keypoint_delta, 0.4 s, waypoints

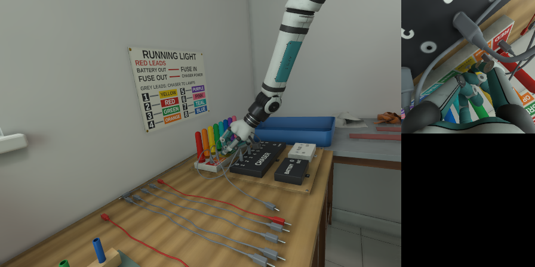R 65 270 736, -66 72 20, -60 -67 43, 18, tips 0 29 99, 18 -1 146, 6 -9 116, -5 -10 115, -5 1 138. Base. Camera 319, -3 24 97, 99 13 0

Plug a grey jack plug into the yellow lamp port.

R498504498503504498498498502t500499501i491498497m489498490r511499490l507499496 B500500500
